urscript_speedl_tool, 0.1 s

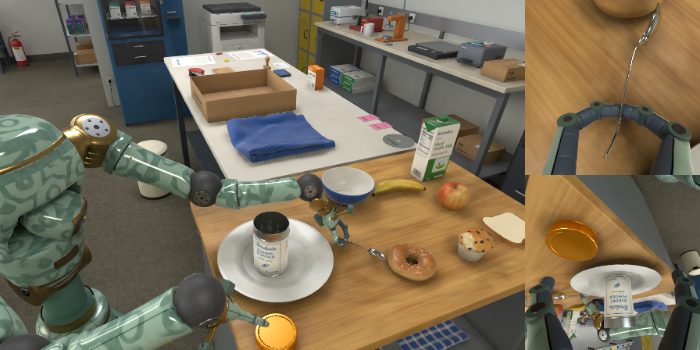R -50 533 389, 19 85 50, -94 0 35, 83, tips 0 -57 92, 0 57 93. L 210 615 652, 58 77 -26, -41 0 -91, 0, tips 0 10 84, 0 2 84. Camera 1536, 0 54 84, 100 0 0

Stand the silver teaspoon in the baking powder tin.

speedl(in_tool([0.000, 0.000, 0.000, 0.00, 0.00, 0.00]), a=5) # right
rq_move(0) # right
set_thumb([0.000, 0.000, 0.000]) # right
set_index([0.000, 0.000, 0.000]) # right
speedl(in_tool([0.098, 0.000, -0.158, 0.00, 0.00, 0.00]), a=5) # left
rq_move(255) # left
set_thumb([0.000, 0.012, 0.011]) # left
set_index([0.000, -0.020, 0.016]) # left
